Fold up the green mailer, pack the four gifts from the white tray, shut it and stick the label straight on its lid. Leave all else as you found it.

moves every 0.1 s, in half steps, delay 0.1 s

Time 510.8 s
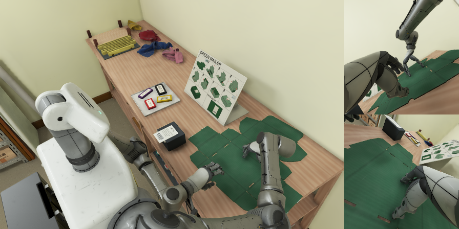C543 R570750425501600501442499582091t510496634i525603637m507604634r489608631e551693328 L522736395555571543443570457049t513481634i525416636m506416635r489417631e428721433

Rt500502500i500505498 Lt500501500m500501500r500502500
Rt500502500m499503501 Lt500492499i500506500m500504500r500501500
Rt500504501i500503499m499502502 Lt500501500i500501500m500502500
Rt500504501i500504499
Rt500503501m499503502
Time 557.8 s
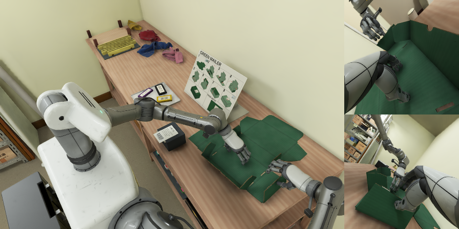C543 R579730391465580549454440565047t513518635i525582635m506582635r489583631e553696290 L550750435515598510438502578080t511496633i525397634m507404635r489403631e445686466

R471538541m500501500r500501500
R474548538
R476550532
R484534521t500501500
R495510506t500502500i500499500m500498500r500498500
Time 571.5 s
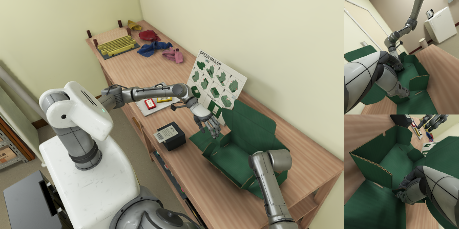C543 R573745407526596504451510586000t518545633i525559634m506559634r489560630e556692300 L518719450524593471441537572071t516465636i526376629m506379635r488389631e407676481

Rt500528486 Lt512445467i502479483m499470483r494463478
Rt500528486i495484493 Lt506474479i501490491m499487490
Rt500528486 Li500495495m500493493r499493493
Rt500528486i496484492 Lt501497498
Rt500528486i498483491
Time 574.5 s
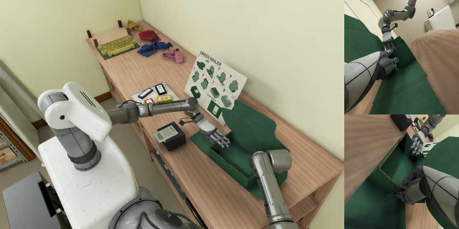C543 R573745407526596504450510586000t518545633i522559634m506559634r489559631e556692300 L524755458522591466441541570041t530395601i526342601m505334610r487339599e423693470

Rt497528486 Lr494504506
R500500500500500500500t497528486 Li506506507r493506508
Rt497528486 Li506506507r493508511
Rt497528486 Lr492508511
Rt496527486 Li506506508r491509511
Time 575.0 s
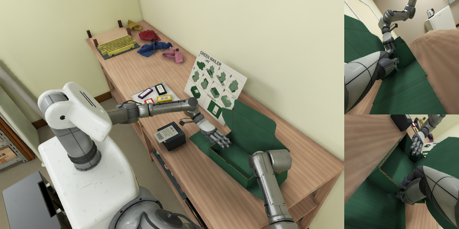C543 R573745407527596504450510586000t518545633i522559634m506559634r489558631e556692300 L525755457523591466441541570041t530396602i528343602m505334610r486337597e422693470

Rt497517493i500489496m500496499r500498499 Li506507508r491512514
R501502498t499503499i500498499m500499500r500499500 Lt500499499r490512513
R501504496499502502500t500499500i500501500m500501500r500501500 Li506509510r490512512
Lr489512511
Rt500500499i499502500m500501499r500501500 Li506508508r489511511
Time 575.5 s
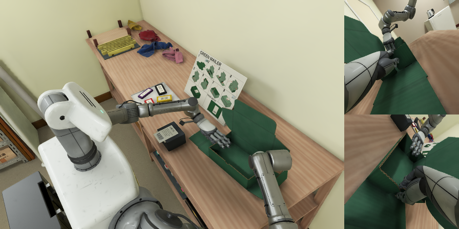C543 R573745407526596504451510586001t517543633i523560634m506560634r489560631e556692300 L525754457523591466441541570041t530396602i528344603m505334610r484344605e423693470

R500500500m500501500r500501500 Li506508508r489512510
Rt500499499i500503500m500503500r500503500 Li506508508
Rt499494500i501505500m500506500r500506499 Lt500499498r490511510
Rt499492501i502505501m500505501r500507500
Rr500505500 Lt500498498r492508508
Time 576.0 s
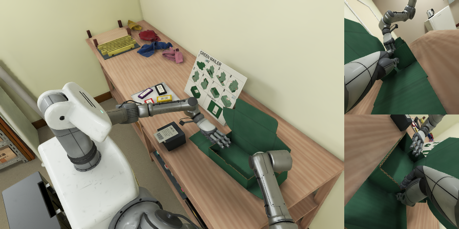C543 R573745406526597503451510587009t517539633i523564634m506565634r489564631e556692300 L525754457524591466442541570040t530396602i529346605m505334610r479347608e422693470

Rt499494501i501504501m500504501r500505501 Lr493509509
R502498501t499496501i501504501 Li505506506r494509509
Rm500503500 Lr494508509
Rr500501500 Lt500500499i505505506r494508508
R500500500t500498500i500502500m500503500r500502500
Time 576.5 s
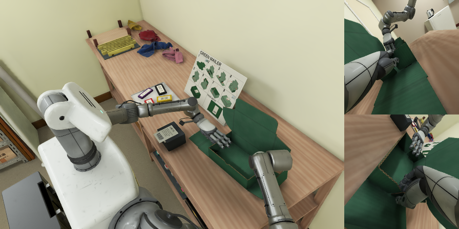C543 R573745407526597504451510587022t515532634i525570636m506570635r489570632e557692300 L525754457524591466442542570039t530396601i530346606m505334610r480342604e422693470

Rt499497500i500503500m500503500r500503500 L497528500502498514500t500499499i504505506r494510510
R502500501 Lt500498498i504505505
R502500501 Li503506506r494510510
Rt500498500i500502500m500502500r500502500 Lr493509508
Rt499497500i500503500m500503500r500503500 Li503504504r493510510
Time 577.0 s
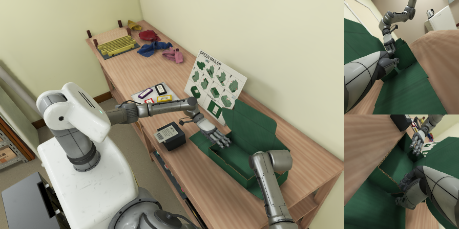C543 R573745406526597504451510587028t515529634i525573636m506573635r489573632e557692300 L525753457525591466442542570039t530396601i530346606m505334610r481343605e422693470

Li502504504r492509508
Rm500502500 Li502503503r492510509
R502500501 Lr492509508
Lr492510509
R501494498 Li502502503r492509507
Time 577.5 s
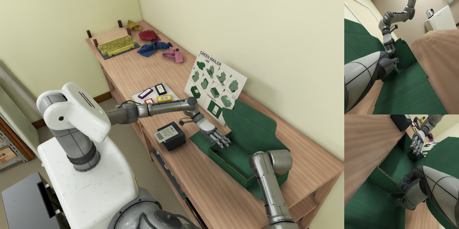C543 R573744406526597504451510587034t515526634i525576636m506576635r489576632e557692300 L525753457525591466443542570039t530395601i530346606m505334610r481343605e422693470

R500480497 Lt500499498r492509508
R500464497t500499500i500501500m500501500r500501500 Li501503503r492507505
R497450498 Li503504505r493507505
R495444496t500498500i500502500m500502500r500502500 Lt501498498
R495438496m500501500 Li503506506r494508507
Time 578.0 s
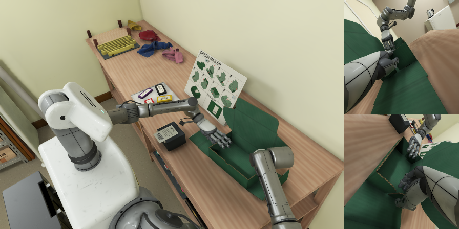C543 R573736406526596504451510587035t514525634i525576636m506577635r489577632e559688298 L525754458524591466441541570040t531395600i528342601m505334610r479344603e422693470

R496438495500500503500t500498500i500502500m500502500r500502500 Li504506507r495507507
R498444493503496510500t500498500 Lt500499500r495506506
R501452488504494518500t500498500i500502500r500502500 Lt500500501i504506507r496507508
R505460484505492526500t500498500m500502500
R510466480506492532500t500498500i500502500r500502500 Lt500501501i504508508r496507509
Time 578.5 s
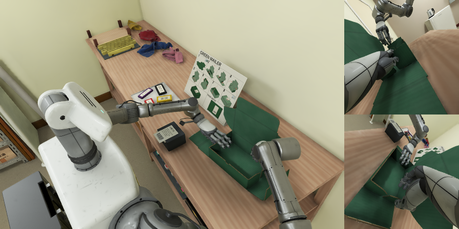C543 R572722404518598507448504585040t514523634i525579636m506579635r489580632e563682295 L525754458523591466441541569039t531394600i528344603m505334610r479344603e423693470

R514470475506490535500t500497500i500502500m500502500r500502500 Lt500499498r496508509
R517476468509490534500 Lt500501501i505507507r496508510
R526484457515494529500m500501500
R537496442520498523500m500501500 Lr496509510
R544504433521498519500 Li505505505r495509510
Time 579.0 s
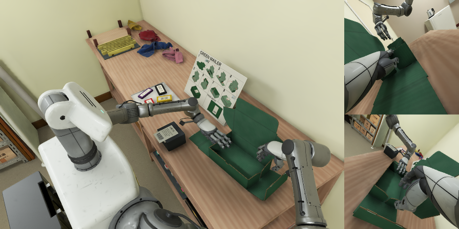C543 R576716395490598517444480580045t514520634i525581636m506581635r489582632e563680288 L525754458523591466441541570038t531395601i528347606m505334610r481342603e422693470

R542508439519500515500 Lr495509511
R526508462513500510500 Lt500501501i505504505r495508509
R511506483 Lr494510512
hold
R502502501499500502500 Lr493514514
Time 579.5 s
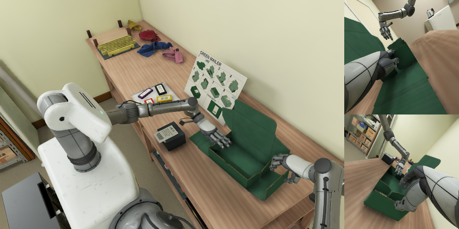C543 R583717384481594529446465576046t514520634i525581636m506582635r489582632e561682281 L525753457524591466442541570040t530396601i530345605m505334610r483342604e422693470

L494528501i503505505r492513512
Lr492511511
Lr491508508
Lr491507507
Lr491508508
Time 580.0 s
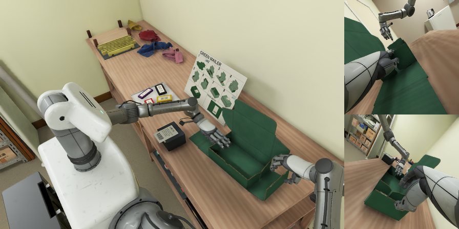C543 R583717384480594529446465577046t514520634i525581636m506582635r489582632e561682281 L525754457524591466442542570039t530396601i529346606m505334610r482343605e422693470

R505508494503500502500 Li503503504r491510509
R520530470511500509500
R532552452519502515500 Lr491509508
R531562453523502515500 Li504504505
R520564467525500517500 Lr492509508
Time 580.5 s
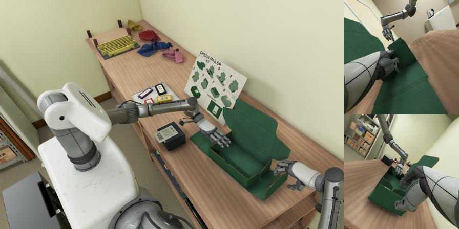C543 R587724378474589538449454573046t514520634i525581636m506582635r489582632e557688279 L525754457524591466442542570041t530396601i528343603m505334610r480345606e422693470

R508566486524500518500 Li505505505r493508508
R502568497522500517500 Lt500499500
R499570502523500515500 Li505507507r493507507
R494556508522500514500 Li505507507r494509509
R484528521513500510500 Lt501497497i506506506r494509509
